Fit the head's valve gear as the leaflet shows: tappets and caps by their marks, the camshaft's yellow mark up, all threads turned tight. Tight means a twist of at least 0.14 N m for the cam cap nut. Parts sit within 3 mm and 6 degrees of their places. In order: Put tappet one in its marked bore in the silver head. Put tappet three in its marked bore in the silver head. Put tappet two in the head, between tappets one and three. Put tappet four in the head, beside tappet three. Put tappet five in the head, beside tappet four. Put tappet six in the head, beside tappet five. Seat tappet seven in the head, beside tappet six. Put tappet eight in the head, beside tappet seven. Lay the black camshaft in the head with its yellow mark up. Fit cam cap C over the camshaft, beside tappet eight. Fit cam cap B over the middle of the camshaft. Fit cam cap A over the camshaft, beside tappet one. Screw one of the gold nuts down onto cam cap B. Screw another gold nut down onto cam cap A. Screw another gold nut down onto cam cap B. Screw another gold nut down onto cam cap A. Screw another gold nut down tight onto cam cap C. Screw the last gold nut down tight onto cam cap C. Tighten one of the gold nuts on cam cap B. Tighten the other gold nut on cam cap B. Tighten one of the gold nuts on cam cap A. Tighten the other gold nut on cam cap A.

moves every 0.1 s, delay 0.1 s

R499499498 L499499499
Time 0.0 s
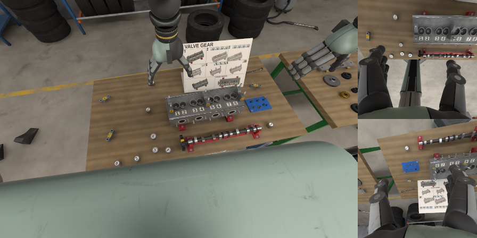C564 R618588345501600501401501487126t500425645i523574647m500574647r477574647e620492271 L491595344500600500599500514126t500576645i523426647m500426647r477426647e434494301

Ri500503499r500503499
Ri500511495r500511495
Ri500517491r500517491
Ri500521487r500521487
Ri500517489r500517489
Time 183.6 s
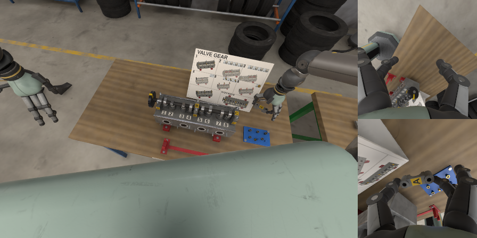C564 R614663352500600501569500428067t500454645i523582643m500540647r477582643e633552292 L373616329500600500469500595083t500552645i523398630m500451646r477398629e360528259

R456468500499510500500e492488514
R456468501500511500500
R456469500500511500500 L500500499
R455469500500510500500
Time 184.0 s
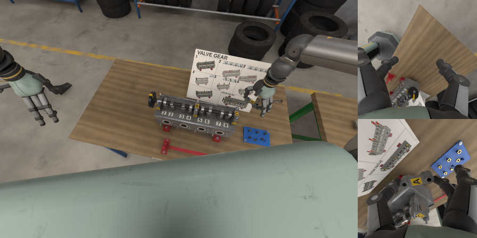C564 R594650353500600501557500418067t500454645i523582643m500540647r477582643e631548296 L373617329500600500469500595083t500552645i523398630m500451646r477398629e360528259

R455471501499509500500
R453475501499509501500e478485526
R450480500500510501500e474478528
R449485500500512500500e471480529
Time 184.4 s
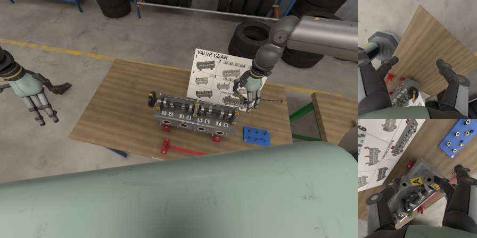C564 R574638353500600500545500411067t500454645i523582643m500540647r477582643e624543304 L373616329500600500469500595083t500552645i523398630m500451646r477398629e360528259

R448490500500515500500e465485531
R448495500500515500500e461487531
R447497501500514500500e458490530
R447498501500513500500e457497528
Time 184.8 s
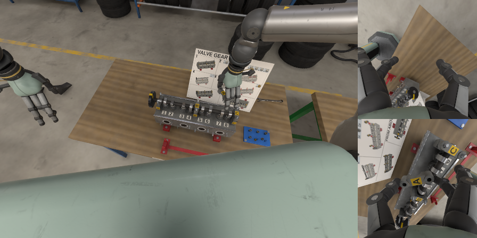C564 R551634354500600500525500403067t500454645i523582643m500540647r477582643e611535317 L373616329500600500469500595083t500552645i523398630m500451646r477398629e361528259

R447499501500513501500e459501524
R447498501500513501500e456501522
R447498500500513500500e450495520
R448498500500513500500e451493516
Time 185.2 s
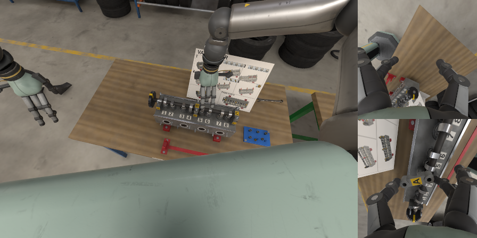C564 R527634355500600500506500400067t500454645i523582643m500540647r477582643e592534327 L373616329500600500469500595083t500552645i523398630m500451646r477398629e361528259

R448498501501513500500e452498513
R447498501501512501500
R448498500500512501500e449500507
R449498501500513500500e446496503
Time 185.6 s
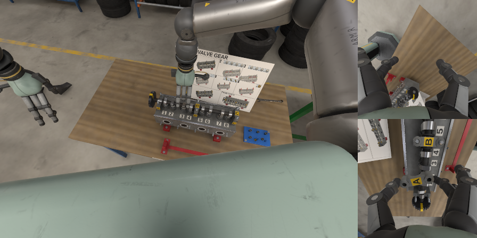C564 R504633355500600500487500401067t500454645i523582643m500540647r477582643e571533333 L373616329500600500469500595083t500552645i523398630m500451646r477398629e361528259

R449498501501513500500e447502501
R452498500501512500500e450505498
R458499500500511501500
R471503500500507501500
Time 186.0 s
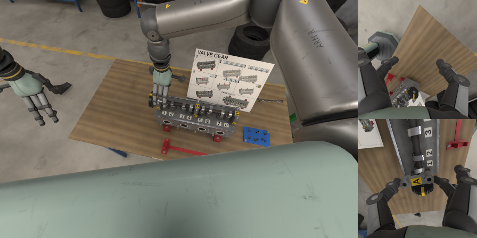C564 R482633356501600500468500405067t500454645i523582643m500540647r477582643e549533334 L373616329500600500469500595083t500552645i523398630m500451646r477398629e361528259

R485507500
R496505500501501500500
R500501499
R501499498500500501500
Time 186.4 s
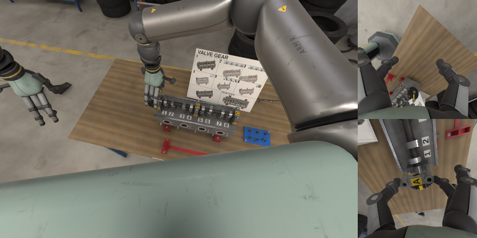C564 R475635357500600500463500407067t500454645i523582643m500540647r477582643e540536332 L374616329500600500469500595083t500552645i523398630m500451646r477398629e361528259

hold
hold
hold
hold
R503499499
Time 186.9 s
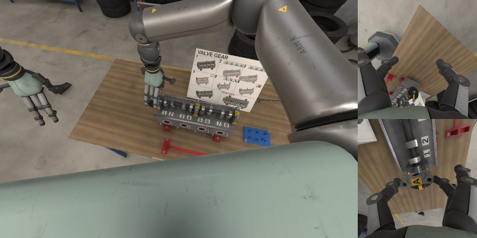C564 R475635356500600500463500407067t500454645i523582643m500540647r477582643e540536333 L373616329500600500469500595083t500552645i523398630m500451646r477398629e361528259

R504499499
hold
hold
hold
R500500499
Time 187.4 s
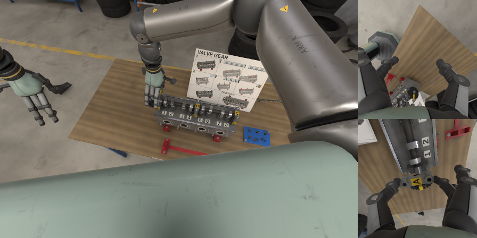C564 R475635356500600500463500407067t500454645i523582643m500540647r477582643e541536333 L373616329500600500469500595083t500552645i523398630m500451646r477398629e361528259

R500503499
R500505498
R500504498
R499504498
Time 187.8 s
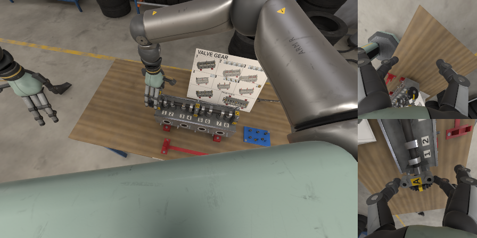C564 R475637356500600500463500407067t500454645i523582643m500540647r477582643e540537333 L373616329500600500469500595083t500552645i523398630m500451646r477398629e361528259

R499504499
R500504499
R501504499
R501505498
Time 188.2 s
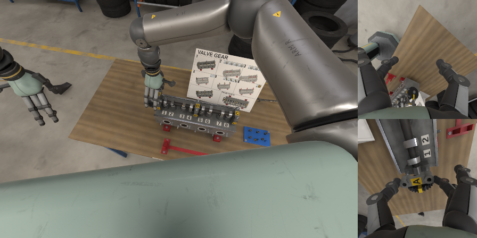C564 R474639356500600500463500407067t500454645i523582643m500540647r477582643e539538333 L373616329500600500469500595083t500552645i523398630m500451646r477398629e361528259

R501505498
R502505499
R502504499
R501504499
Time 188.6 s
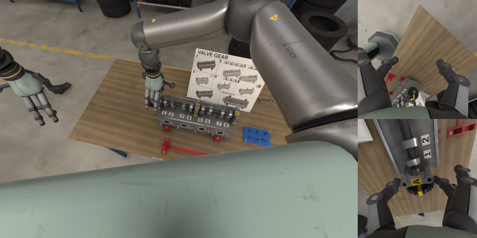C564 R474642356500600500463500407067t500454645i523582643m500540647r477582643e539540333 L373616329500600500469500595083t500552645i523398630m500451646r477398629e361528259

R501505499
R501505499
R501505499
R501505499
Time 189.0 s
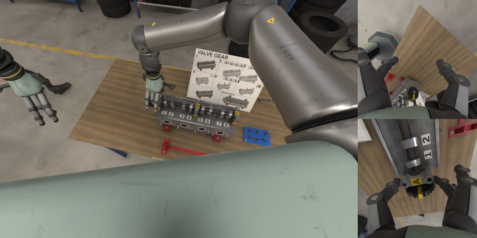C564 R474644356500600500463500407067t500454645i523582643m500540647r477582643e538542333 L373616329500600500469500595083t500552645i523398630m500451646r477398629e361528259

R501504499
R501504499
R501505499
R501505499
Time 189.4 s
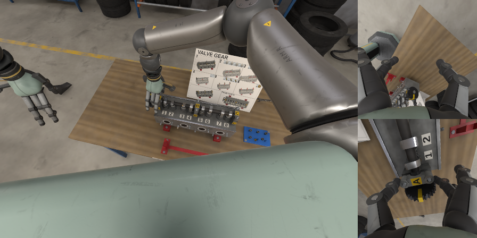C564 R474647356500600500463500407067t500454645i523582643m500540647r477582643e538543333 L373616329500600500469500595083t500552645i523398630m500451646r477398629e361528259

R501504499
R501503499t500503500m500496500
Rt500499500m500499500
Rm500501500
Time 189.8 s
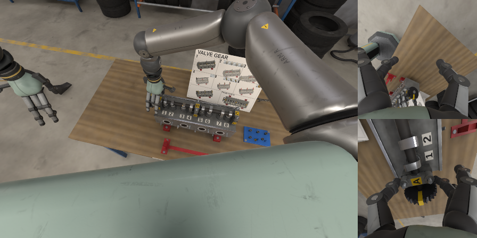C564 R474649356500600500463500407068t500454645i523582643m500540647r477582643e537545333 L373616329500600500469500595083t500552645i523398630m500451646r477398629e361528259

Rt500499500
Rt500499500m500501500
Rt500498500m500501500
Rt500494500i500501499m500505500r500501499
Rt500494500i500511494m500508500r500511494
Rt500496500i500513492m500507500r500513492
Rt500499500i500513492r500513492
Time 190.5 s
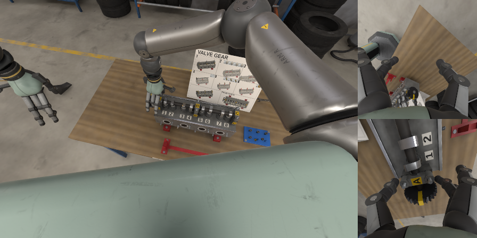C564 R474649356500600500463500407080t500449645i523587640m500547647r477587640e537545333 L373616329500600500469500595083t500552645i523398630m500451646r477398629e361528259

Ri500511492r500511492
Ri500508494r500508494
Ri500506495r500506495
hold
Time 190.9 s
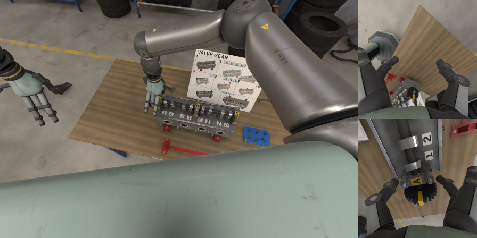C564 R474649356500600500463500407082t500449645i523600632m500549647r477600631e537545333 L373616329500600500469500595083t500552645i523398630m500451646r477398629e361528259

hold
R503489498
R507478497
R520472495
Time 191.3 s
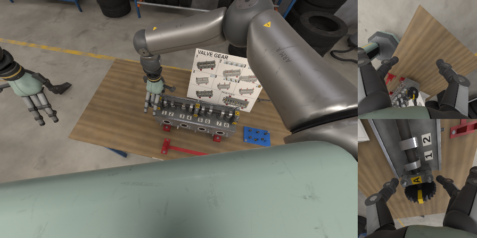C564 R475646356500600500463500407083t500449645i523602629m500549647r477602629e538544333 L374616329500600500469500595083t500552645i523398630m500451646r477398629e361528259

R534474492t500502500m500498500
R544484490500495500500t500505500m500495500
R551494489500490500500t500509500m500492500e545488501
R553499488500490500500t500511500m500489500e547491499
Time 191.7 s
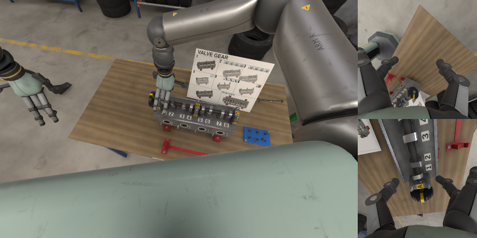C564 R490637353499600500468500405078t500451645i523602629m500547647r477602629e553537335 L374616329500600500469500595083t500552645i523398630m500451646r477398629e361528259

R552500488500492500500m500488500e546494496
R552500488499493500500t500506500m500488500e546495493
R553500487499493500500t500506500m500488500
R552499488500493500500t500508500m500488500
